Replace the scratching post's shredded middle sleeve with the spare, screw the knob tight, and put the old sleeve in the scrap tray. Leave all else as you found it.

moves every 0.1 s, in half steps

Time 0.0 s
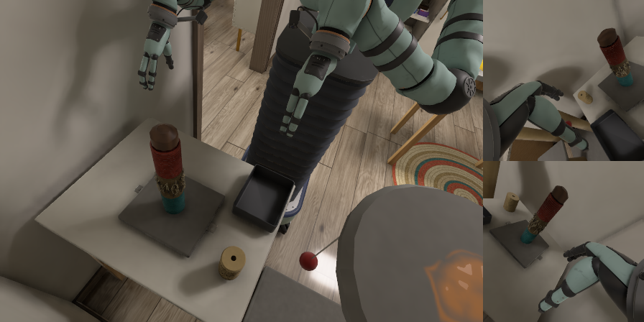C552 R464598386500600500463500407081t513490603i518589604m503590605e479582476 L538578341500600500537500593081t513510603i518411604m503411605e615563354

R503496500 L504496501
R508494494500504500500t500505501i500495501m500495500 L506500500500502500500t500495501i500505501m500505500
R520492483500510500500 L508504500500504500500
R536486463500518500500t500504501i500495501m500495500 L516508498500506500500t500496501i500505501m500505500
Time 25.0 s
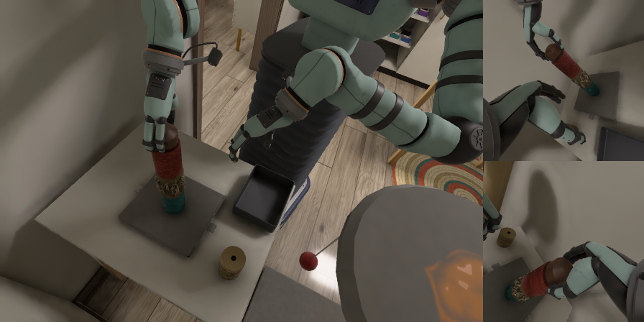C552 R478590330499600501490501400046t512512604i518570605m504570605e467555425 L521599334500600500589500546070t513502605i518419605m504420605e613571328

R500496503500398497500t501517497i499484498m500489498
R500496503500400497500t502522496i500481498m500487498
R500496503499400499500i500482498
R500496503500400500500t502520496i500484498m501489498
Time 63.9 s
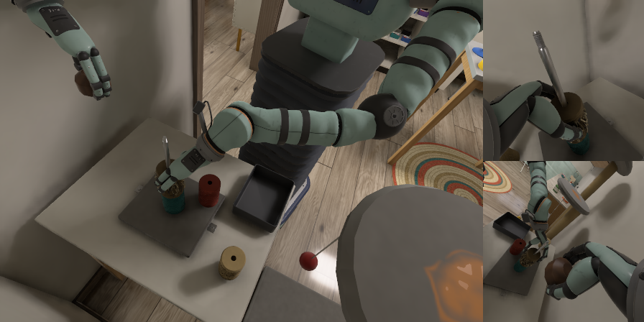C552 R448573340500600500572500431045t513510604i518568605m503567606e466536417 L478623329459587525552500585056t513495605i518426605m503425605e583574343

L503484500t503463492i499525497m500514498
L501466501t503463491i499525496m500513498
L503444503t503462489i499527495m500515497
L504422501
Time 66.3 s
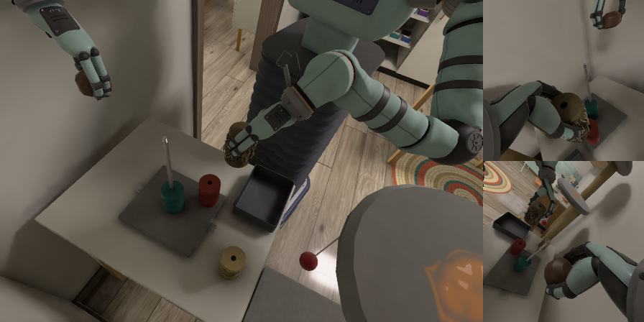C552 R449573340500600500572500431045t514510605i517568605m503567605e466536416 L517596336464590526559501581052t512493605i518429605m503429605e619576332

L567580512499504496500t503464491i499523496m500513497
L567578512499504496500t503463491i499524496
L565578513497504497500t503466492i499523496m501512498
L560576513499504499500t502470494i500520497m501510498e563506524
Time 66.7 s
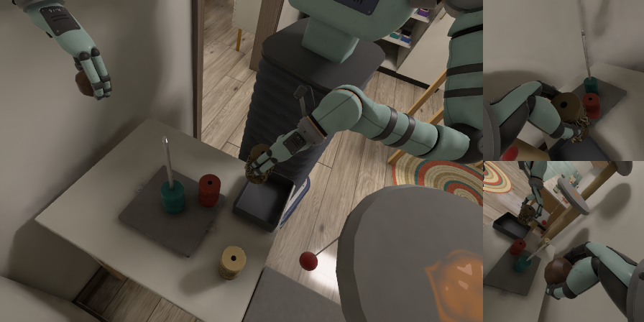C552 R449573340500600500572500431045t513510605i517568605m503567605e466536416 L530612338467591526561500579050t513492605i517429605m503429605e636581339

L552572509499504499500t502476496i500517498m501508499
L545568508t501481498i500513499m500506499
L530550507t501486499i499510500m500505500
L517530505t501489499i499508500m500504500
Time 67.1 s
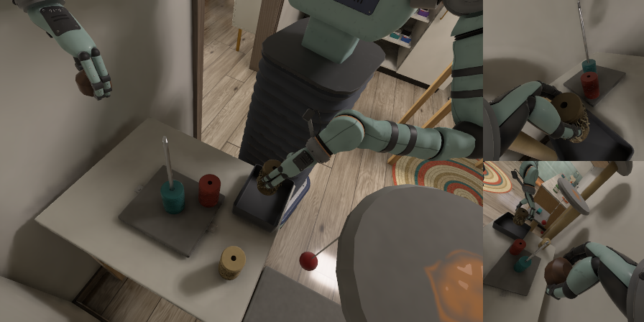C552 R449573340500600500572500431045t513510605i517568605m503567605e466536416 L541629340468591525563501578051t513493605i518429605m503429605e645582344

L509512503
Lt501482498i500511499m501506499
Lt502472495i500518497m501510498
Lt503465492i499523496m501512498
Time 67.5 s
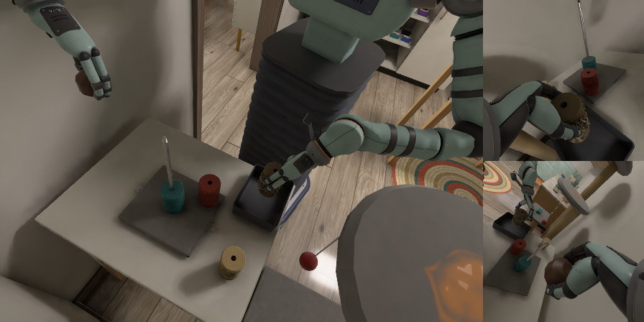C552 R449573340500600500572500431045t513510605i517568605m503567605e466536416 L542631340468591525563500578051t513493604i518429605m504429605e646582345

Lt503466492i499522496
Lt503468493i499520497m500510498
L500498503t502472494i499518497m500509498
L499498504t502476496i499515498m500508498
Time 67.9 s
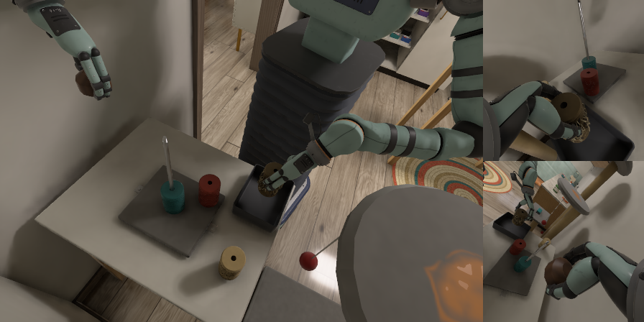C552 R449573340500600500572500431045t513510605i517568605m503567605e466536416 L542631340468591525563500578050t513492604i518429605m503429605e645583345

Lt501482498i499512499m500506499
Lt501486499i500509500m500504500
Lt501489500i500507500
Lt501490500m501503500
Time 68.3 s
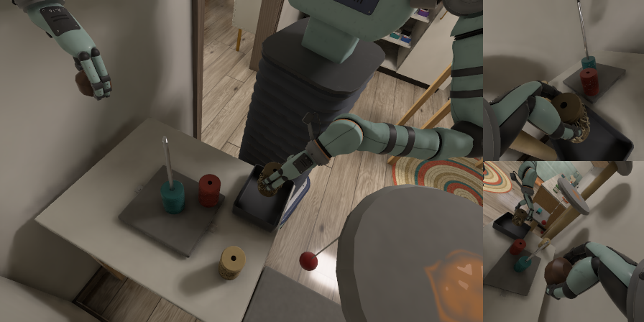C552 R449573340500600500572500431045t513510605i517568605m503567605e466536416 L542631340468591525563500578052t513493604i518429605m503429605e645583345

Rt500515498i500490499 L501502501t501484498i500510499m501505499
L501512501t502474496i499516498m501508498
L501528501t503462490i499524495m500513497
L501544501
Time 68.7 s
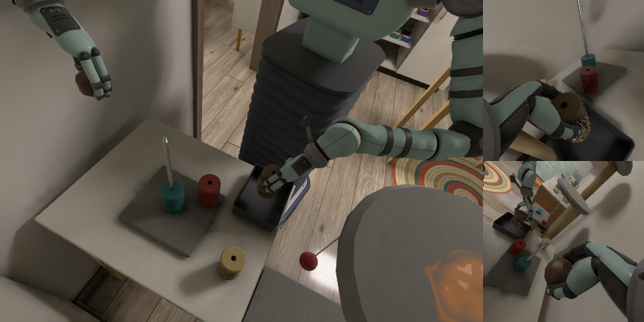C552 R449573340500600500572500431045t513510605i518568605m503567605e466536416 L542635340468591526563500578051t513492605i518429605m503429605e645584346

L501552501t503465491i499523496m500512498
L501552501t502469493i500521497m501510498
L501542501t502475496i500517498m501508499
L501528501t501481498i500513499m501506499
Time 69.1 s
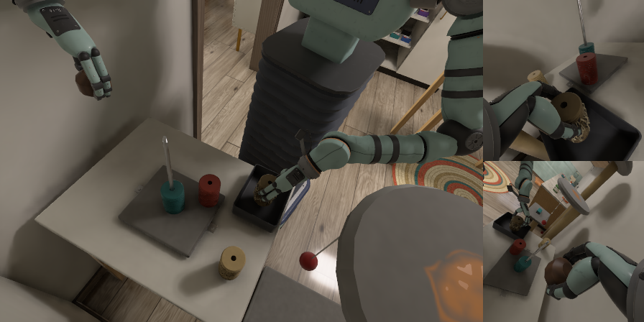C552 R449573340500600500572500431045t513510605i518568605m503567605e466536416 L542645340468591526563500578050t513492605i518429605m503429605e643587350

L501518501t501486499i499510500m500505500e491500497
L501510501t501489499i499507499m500504499e493498496
Lt501491500i499506500m500503500e496500499
L501498501t501485498i499509499m501505499
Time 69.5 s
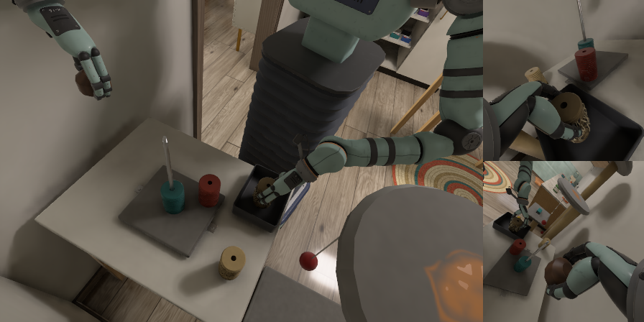C552 R449573340500600500572500431045t513510605i518568605m503567605e466536416 L542649340468591526563500578052t513493605i518429605m503429605e642587350

Lt502475496i499516498m501508499
Lt503464491i500523496m501512498
Lm500512498
Lt501482498i500512499m500506499
Lt500501500i499500500m500499500
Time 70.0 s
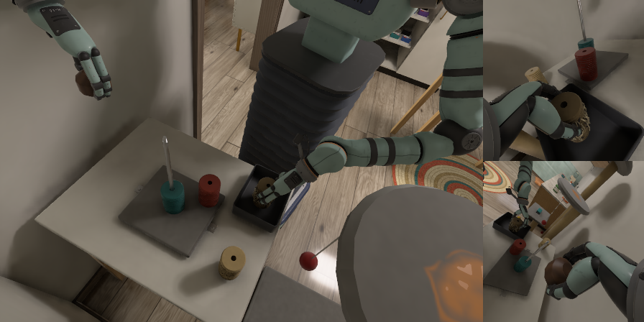C552 R449573340500600500572500431045t513510605i518568605m503567605e466536416 L542649340468591525563500578051t513492604i518429605m504429605e642588350

L501494501t500502500i499499500
L501494501t500502500i499498500m500498500
L501488501499500499500t500502500i500498500m500498500
L501478501499500496500t500502500i500497500m500497500
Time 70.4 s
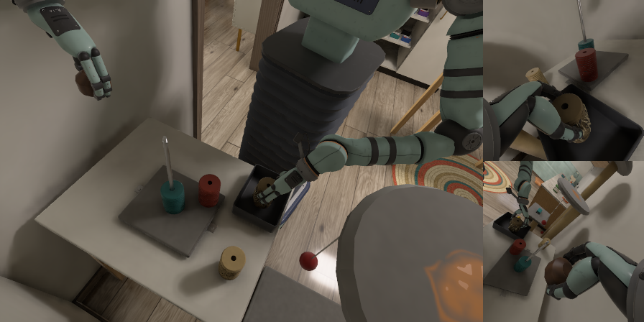C552 R449573340500600500572500431045t513510605i518568605m503567605e466536416 L542648340469592525563500578057t513496604i517426605m504427605e642587350

L500460503496500493500t500507500i500492500m500492500
L499440501493500490500t500510500i500490500m500489500
L493434493491498489500
L487442479490494487500i500496500
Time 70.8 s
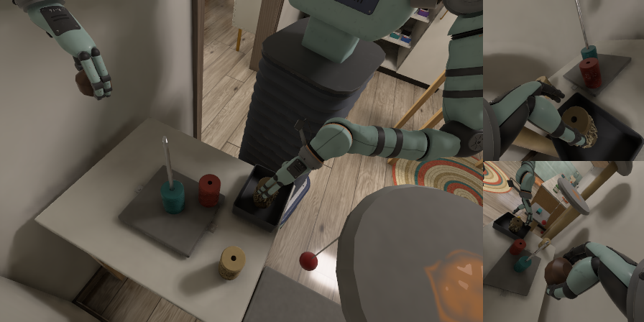C552 R449573340500600500572500431045t513510605i518568605m503567605e466536416 L541636338475595520562500579077t513506604i518416605m503416605e642586347

L478460459488486486500
L468482438490478485500
L461494423490474485500e423502481
L458498417488474483500e416496480
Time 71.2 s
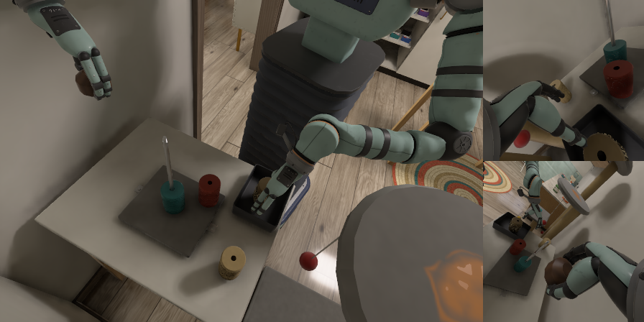C552 R449573340500600500572500431045t513510605i518568605m503567605e466536416 L535633326483598510550500587078t513506604i518416605m503415605e630586343

L458500414490472482500e409494484
L458500414491472483500e405488486
Rt502515498 L458502417493474485500e406480487
L461506420494478486500e408472489
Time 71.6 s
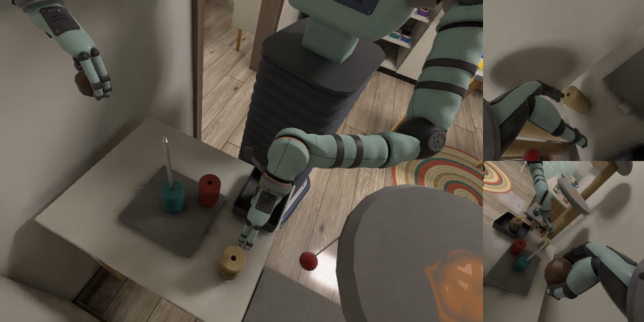C552 R449573340500600500572500431045t513510605i518568605m503567605e466536416 L525634304496600502530499595078t513506604i518416605m503415605e610583340

L465510427496484490500e416468489
L471512435496492496500e429466490
L479512449496496499500
L488510466
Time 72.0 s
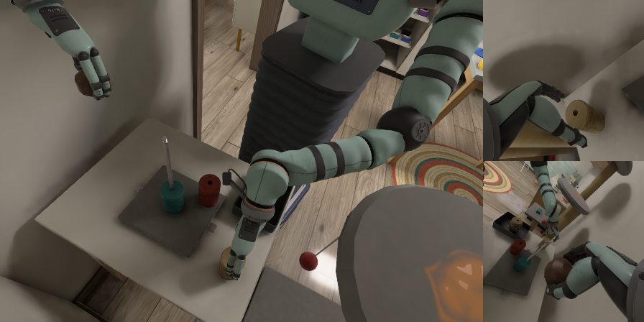C552 R448573340500600500572500431045t513510605i518568605m503567605e466536417 L519637291500600500524500597078t513506604i518416605m503415605e595577338

L494506483499500501500
hold
hold
hold
hold
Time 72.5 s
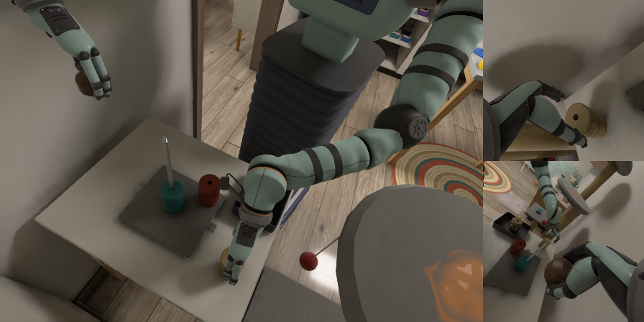C552 R449573340500600500572500431045t513510605i518568605m503567605e466536417 L518638290500600500524500597078t513506604i518416605m503415605e592575338

L501514504t500497500i500502500m500503500
L502530507t500491500i500508500m500508500
L503538506t500488500i500511500m500512500
L504538504t500489500i500511500m500512500
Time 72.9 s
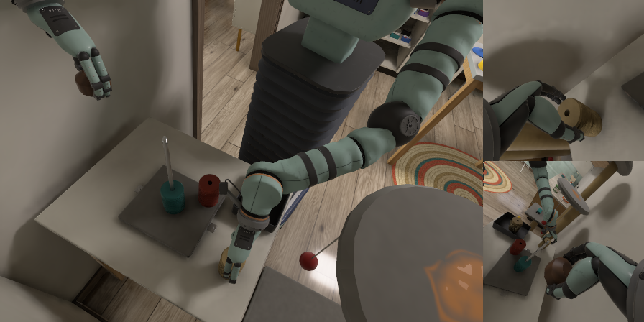C552 R449573340500600500572500431045t513510605i518568605m503567605e466536417 L518644290500600500524500597063t513499605i517423606m504422605e590576340

L503530503t500499500i500499500m500501500
L503520503t500490500i500506500m500503500
L503510503t501476497i500515499m500507499
L501502501t503462491i500525496m500514498
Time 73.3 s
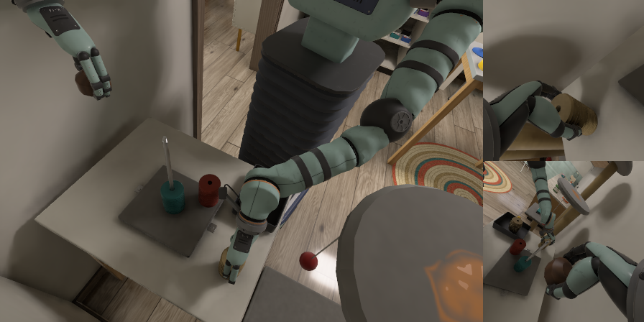C552 R449573340500600500572500431045t513510605i518568605m503567605e466536417 L518650291500600500524500597051t513492605i518428606m503428605e587576342

Lt503463490i499524496
Lt503462489i499526495m500515497
Lt503464489i499525495m501514497
L503496500t503468493i499522497m501512498
L504482501t502475495i499517498m501510499
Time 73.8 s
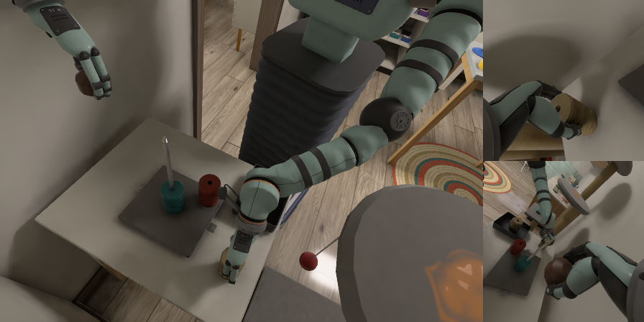C552 R449573340500600500572500431045t513510605i518568605m503567605e466536416 L518650291500600500524500597050t513491605i518429605m503429605e586576342

L503462503t501482498i499512499m501507499
L501430501t501487499i499509500m501505500
L503404503t501490499i499506499m501504499e532490473
L500392506500502500500t501492500i499505500m500503500e525484471
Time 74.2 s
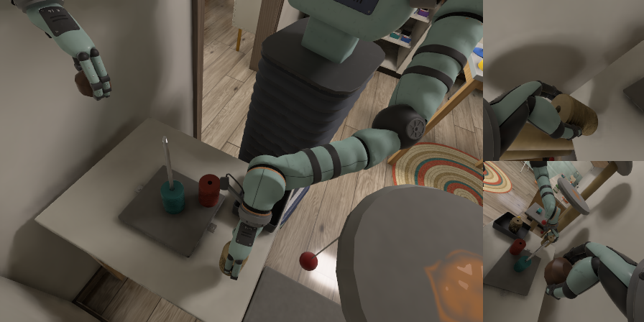C552 R448573340500600500572500431045t513510605i518568605m503567605e466536417 L518637291500600500524500597052t513493605i518428606m503429605e594576338

L493390510t501487499i499508499m500505499e511484477
L481392520501506499500t501478497i499514499m500507499
L471396530501508499500t502467493i499521497m501511498
L462398539500510500500t503464491i499523496m501512497
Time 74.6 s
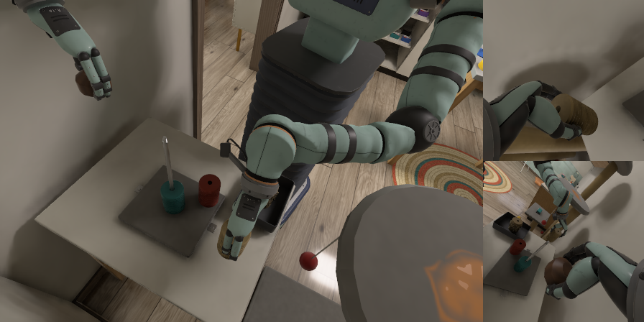C552 R449573340500600500572500431045t513510605i518568605m503567605e466536417 L514614295500600500528500596051t513492605i518429605m503429605e595573335

Rt500515498m501496500 L457402545499512499500t503466492m501513498
L454402547499514499500t502469493i499521497m501512498e453470499
L455404546500514500500t501473495i499518498m501510498e452466501
L455404546501512499500t501479497i499514499m501508499e448464505
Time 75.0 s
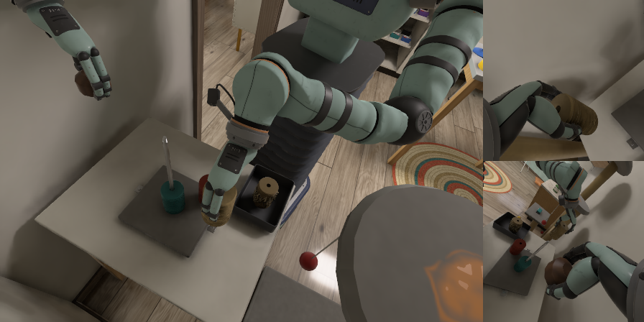C552 R449573340500600500572500431045t513510605i518568605m504567606e466536417 L504594304500600499537501593050t513492605i518429605m503429605e586568335

L455404546501512499500t500484498i499510499m501506499e446460507
Rt501513499 L455408546500514500500t500488499i499508500m501505500e446454507
Ri499491499 L453414549500514500500t500490499i499507499e453438497
L447436557500516500500t500488499i499508500e457430492
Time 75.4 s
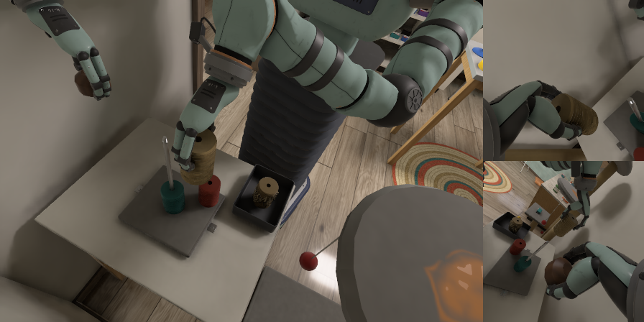C552 R448573340500600500572500431045t513510605i518568605m504567606e466536417 L494574314500600500546500589052t513493605i518428605m504429606e575558336

L443458562500516500500t501481498i499512499m500507499e456442508
Rt501514498i499490499 L442480560501516501500t502472495i499518498m500510498e454462525
Rt501516498i499489499 L447496555501512501500t502470494i499519498m500511498e459478530
Rm500495499 L467502537499508501500e473488522
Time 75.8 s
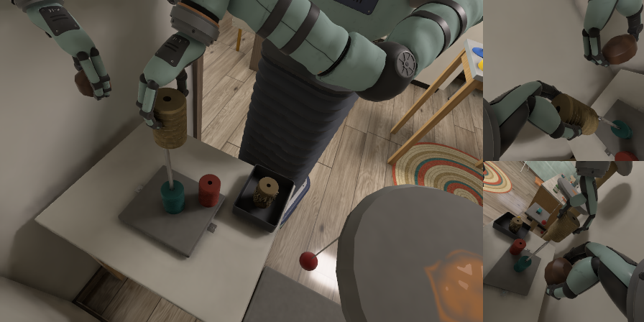C552 R448573340500600500572500431045t513510605i517568605m504567606e466536417 L482570326501600500555500583051t513492604i518429605m503429606e565548340

L485502519t501472495
Rt501514498i499490499 L497498509t501475496i499517498m501510498
Rm501496499 L503498503501500501500t501478496i499515498m501509498
Lt501481498i499513499m501507499
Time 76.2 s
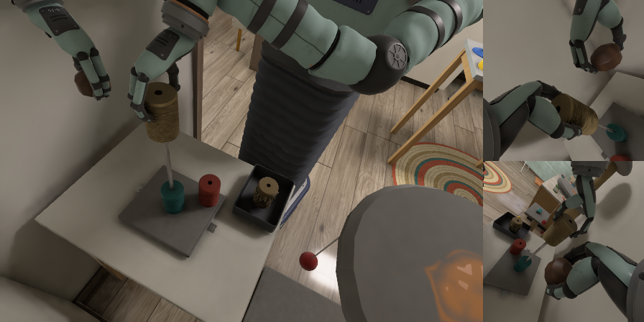C552 R448573340500600500572500431045t513510605i517568606m503567606e466536417 L478571330500600500557500582051t513492605i518429605m503429605e563548342

Lt500483498i499511499
Lt500484498i499509499m501506499
Lt500485499
Lt501482498i499511499
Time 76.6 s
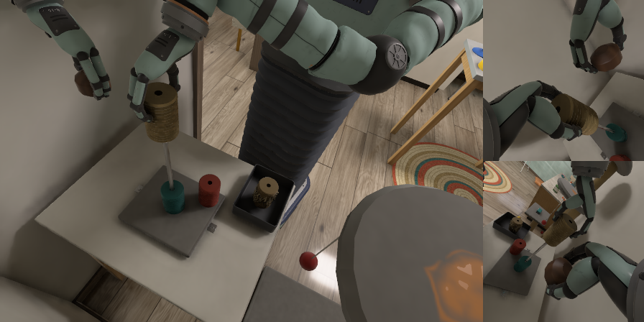C552 R448573340500600500572500431045t513510605i517568606m504567606e466536417 L478571330500600500557500582052t513493604i518429605m503429605e563548342

Lt501477497i499514499m501508499
L507496501t501472495i499517498m501509498
L508496500t501472495m501510498
hold
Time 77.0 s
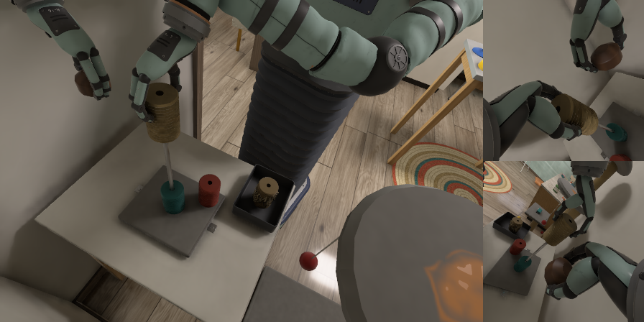C552 R448573340500600500572500431045t513510605i517568606m504567606e466536417 L478571330500600500557500582051t513492604i518429605m503429605e564548341

Lt502473495
Lt501475496i499516498m501509498
Lt501477497i499514499
L504498501t501480497i499512499m501507498
L504500501t501482498i499511499m501507499
